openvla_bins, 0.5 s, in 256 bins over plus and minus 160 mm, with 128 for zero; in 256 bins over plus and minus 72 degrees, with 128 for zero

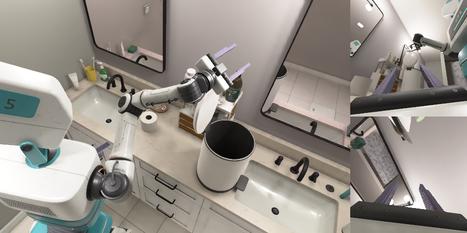R 228 -214 793, 72 -53 46, -59 -81 -1, 74. L -371 171 1153, 79 -47 -40, -13 50 -85, 78. Camera 1104, 4 -68 -73

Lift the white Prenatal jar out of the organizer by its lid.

90 125 162 79 144 98 148 159 145 139 127 133 115 155
